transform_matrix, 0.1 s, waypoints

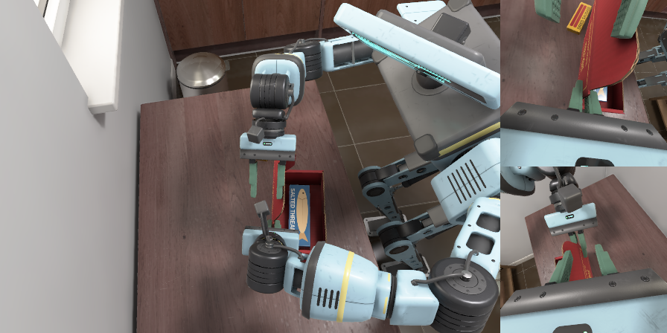R 581 192 246, 17 67 -73, 97 -24 0, 43. L 574 225 147, -17 -70 -69, -97 25 -2, 6. Base. Camera 631 621 974, -3 -56 -82, -99 14 -6
right matrix: 0.170 0.971 0.166 0.581 0.708 -0.238 0.665 0.192 0.685 0.004 -0.728 0.246; gripper: 0.043
left matrix: -0.185 -0.968 -0.168 0.574 -0.669 0.249 -0.701 0.225 0.720 -0.017 -0.693 0.147; gripper: 0.006
base: 0.000 0.000 0.000

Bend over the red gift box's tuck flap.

right matrix: 0.171 0.973 0.158 0.564 0.713 -0.232 0.661 0.197 0.680 0.000 -0.733 0.220; gripper: 0.044
left matrix: -0.178 -0.969 -0.169 0.577 -0.671 0.245 -0.700 0.225 0.720 -0.011 -0.694 0.147
